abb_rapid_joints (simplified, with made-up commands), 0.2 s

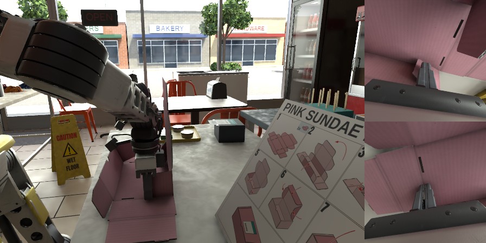R joints 76 28 -109 94 75 -65 76, 414 -108 15, 0 0 -100, 8 100 0, 3. L joints 55 30 -78 97 48 -75 61, 462 80 44, 26 -10 -96, 11 99 -8, 0. Torso joints 449. Base. Camera 384 -688 357, 20 95 -25, 98 -21 -2
T_ROB_R: MoveAbsJ [75.7,28.4,-109.4,93.5,74.6,-65.1,75.5], v10, fine, tool0;
T_ROB_R: g_MoveTo 2.6;
T_ROB_L: MoveAbsJ [54.7,29.9,-78.3,96.8,48.0,-75.2,60.6], v10, fine, tool0;
T_ROB_L: g_MoveTo 0.0;
Set_torso [448.9];
Set_base [0.0,0.0,0.0];

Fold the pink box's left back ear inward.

T_ROB_R: MoveAbsJ [75.7,28.3,-108.6,92.2,78.1,-66.3,72.8], v30, fine, tool0;
T_ROB_R: g_MoveTo 3.0;
T_ROB_L: MoveAbsJ [55.7,35.1,-77.3,109.1,45.6,-80.8,65.9], v300, fine, tool0;
T_ROB_L: g_MoveTo 24.0;
Set_base [-0.1,0.1,0.0];
